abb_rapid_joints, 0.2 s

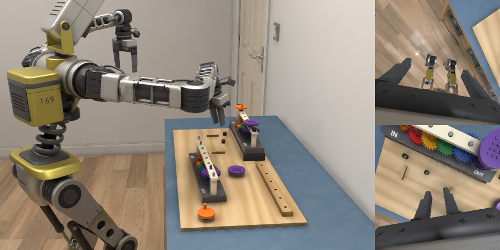R joints 81 65 -79 104 -103 82 43, 485 -325 126, 27 -2 -96, -7 -100 0, 26. L joints 114 35 -86 104 -67 101 -108, 387 116 290, 0 0 -100, 0 -100 0, 110. Torso joints 377. Base. Camera -598 -1260 610, 66 67 -33, 71 -70 -1
T_ROB_R: MoveAbsJ [80.6,65.2,-79.0,103.9,-103.5,81.8,42.6], vmax, fine, tool0;
T_ROB_R: g_MoveTo 26.1;
T_ROB_L: MoveAbsJ [113.6,35.1,-86.3,104.2,-66.7,101.5,-107.8], vmax, fine, tool0;
T_ROB_L: g_MoveTo 110.0;
Set_torso [376.9];
Set_base [0.0,0.0,0.0];

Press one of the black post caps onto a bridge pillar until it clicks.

T_ROB_R: MoveAbsJ [80.4,58.2,-79.4,99.3,-108.8,82.1,53.1], vmax, fine, tool0;
